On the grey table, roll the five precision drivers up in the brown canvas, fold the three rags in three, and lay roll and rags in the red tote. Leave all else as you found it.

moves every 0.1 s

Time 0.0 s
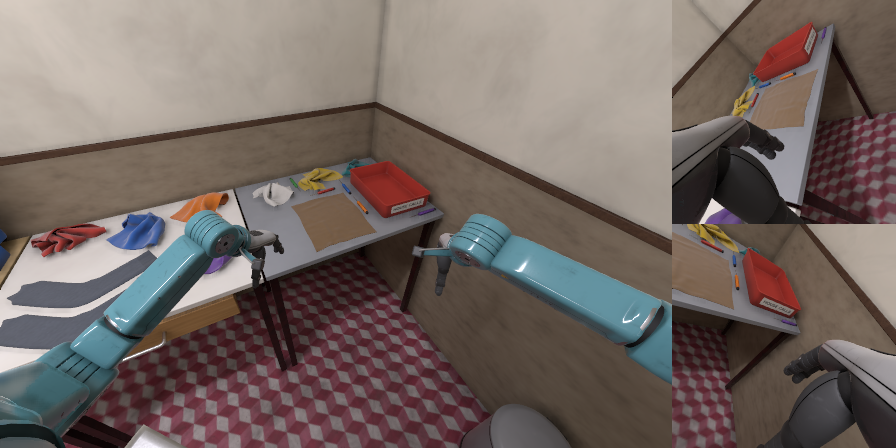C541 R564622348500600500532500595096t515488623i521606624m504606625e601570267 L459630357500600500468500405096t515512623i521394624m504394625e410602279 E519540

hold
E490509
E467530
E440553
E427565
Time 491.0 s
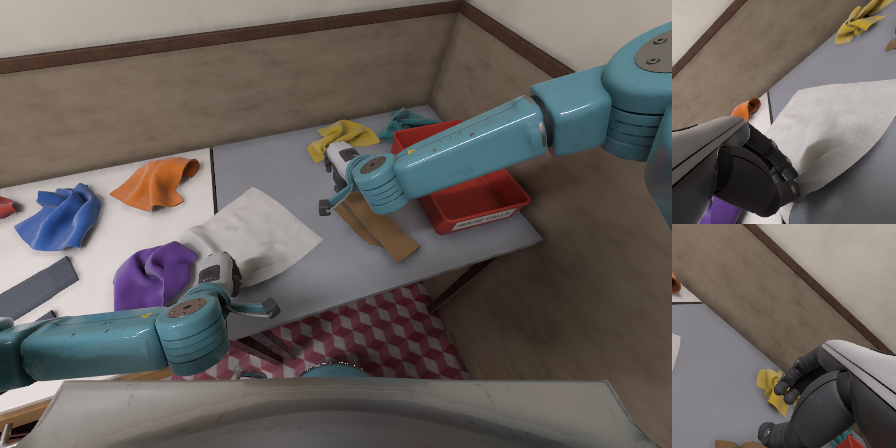C558 R502610348485594531472466590033t515523624i521571625m504571625e578535304 L452629294497599514542514411000t515458622i521444624m504444624e392588253 E500557

R497501497498497500500
R494503493497495499500
R490504490495493498500
R487506487494491497500
R486508485494490497500
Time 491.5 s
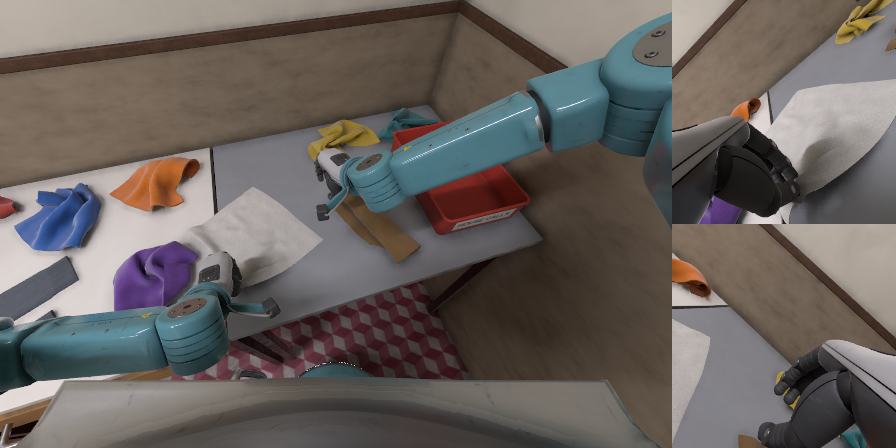C558 R497612343485596522460474588033t515523624i521571625m504571625e576533304 L452628294497599514542514411000t515458622i521444624m504444624e392588253 E500557

R485511483493489497500
R486512483493488497500e494504501
R487513484493488497500e496509501
R487514484494488497500e496512501
R487515484494488496500e494513501
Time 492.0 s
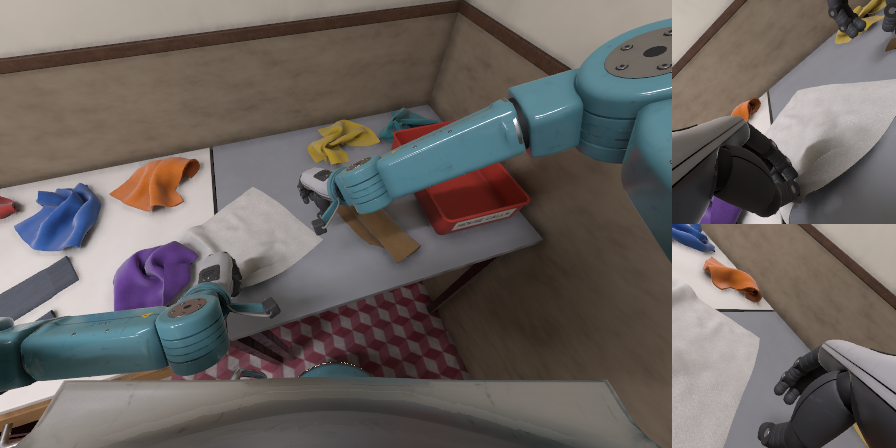C558 R490620334488599507441487579033t515523624i521571625m504571625e573536305 L452629294497599514542514411000t515458622i521444624m504444624e392588253 E500557

R488517483495488496500e493515501
R489520484495488496500e494518500
R491522487496491497500e495521499
R494522491497494498500e497523498
R497522495499497499500e500526497
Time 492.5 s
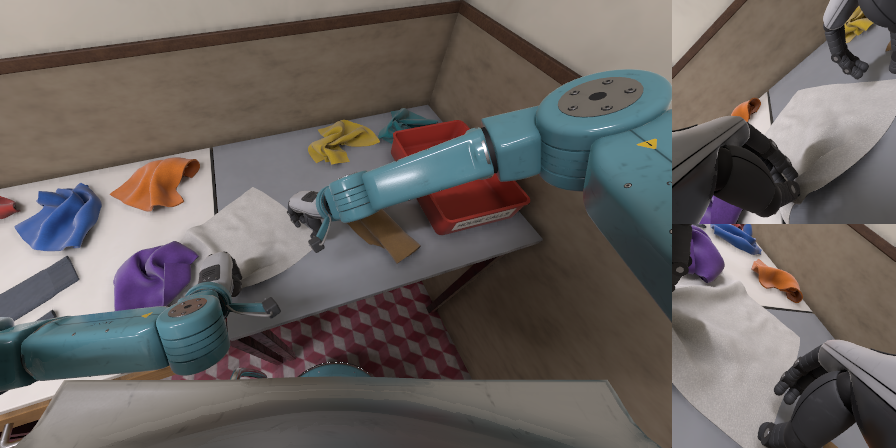C558 R485631327494600498428497569033t515523624i521571625m504571625e570546305 L452629294497599514542514411000t515458622i521444624m504444624e392588253 E500557

R500520499e503526496
R501517500500500500500e502520496
R500513500
R499507500
R500503500
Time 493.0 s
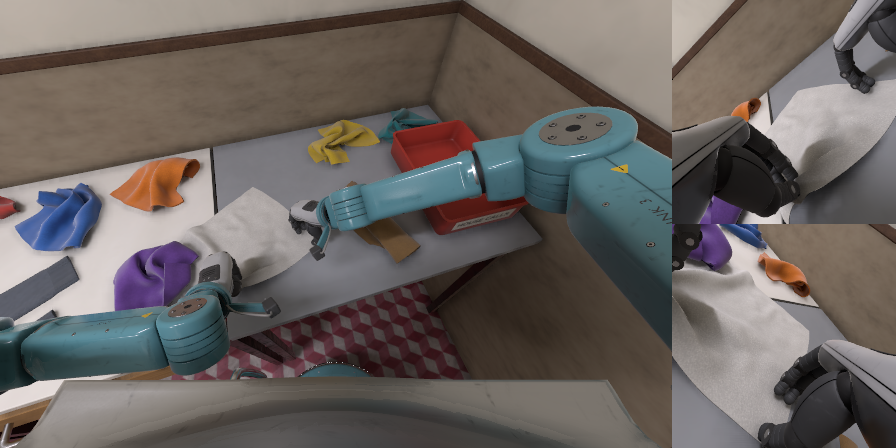C558 R485637327494600498427497569033t515522624i521571625m504571625e570555303 L452629294497599514542514411000t515458622i521444624m504444624e392588253 E500557

Rt500502500m500499500
Rt500506500i500497500m500498500
Rt501510498i500495499m500497499 L500500500
Ri500495499m500497499
Rt501508498i500495499m500497499
Rt500504500
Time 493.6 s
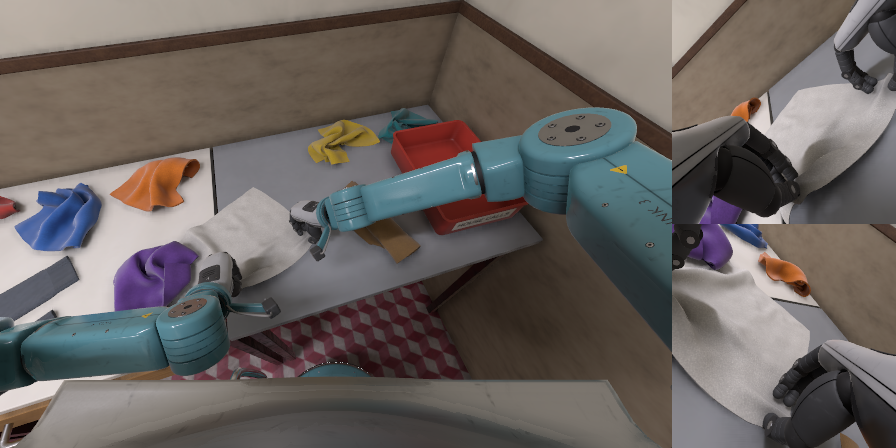C558 R485637327494600498427497569018t516533622i521565624m504567624e570555303 L452629294497599514542514411000t515458622i521444624m504444624e392588253 E500557

Rm500498500
Rt500502500i500498500m500498500
Rt500502500i500498500m500497500
Rt500503500i500498500
R500501500i500498500m500498500
Rt500503500i500498500m500498501
R500501501i500497500m500498501
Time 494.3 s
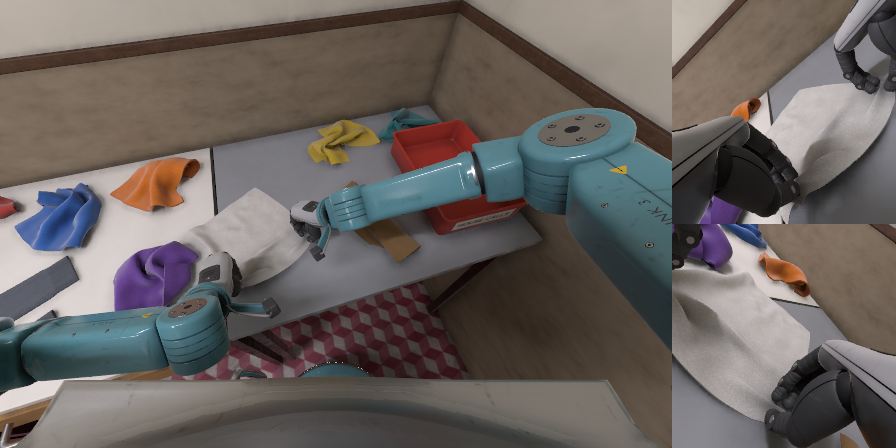C558 R485637327494600498427496569010t516537622i521561624m504563624e570555303 L452629294497599514542514411000t515458622i521444624m504444624e392588253 E500557

Rt500502499m500498500
Rt499502500i500497500m500497500
Rt499502500
R500501500
Rt500503499i500498499m500498500
hold
hold
R500501500i500498500
hold
hold
R500501500
Rm500498500
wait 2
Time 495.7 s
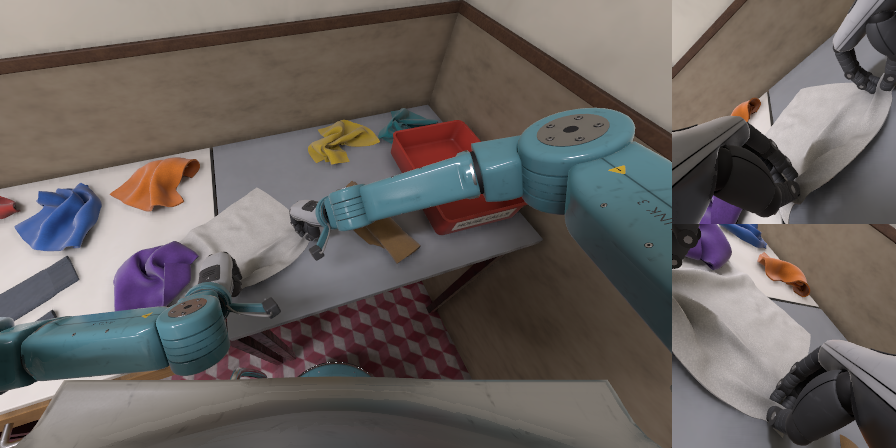C558 R485637327494600499427496569002t516540622i521556624m504558624e570555303 L452629294497599514542514411000t515458622i521444624m504444624e392588253 E500557

Rt500503499
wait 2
R501497500
R502493499
R503490499t500503500
R502490499i499498499
R502490499m500499500
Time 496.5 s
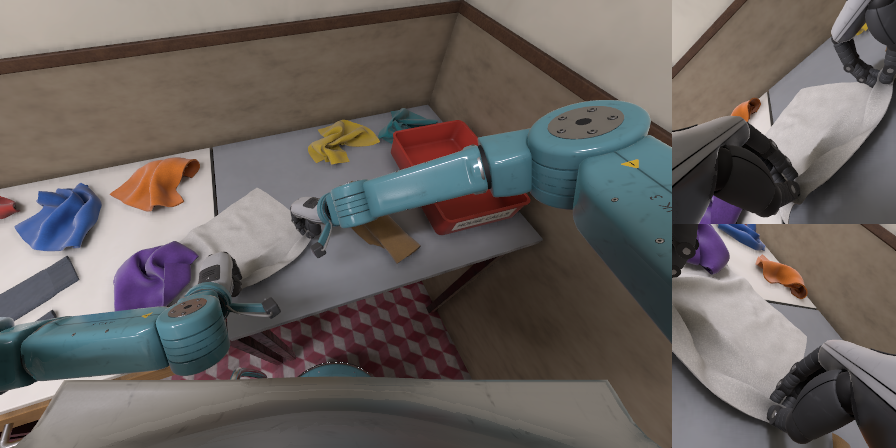C558 R486634327494600498428496569000t516541622i521556624m504557624e571553304 L452629294497599514542514411000t515458622i521444624m504444624e392588253 E500557

R502491498t500503499i500497499m500498500
R502494499
hold
hold
Rt500504499
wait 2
Ri499496499m500498499
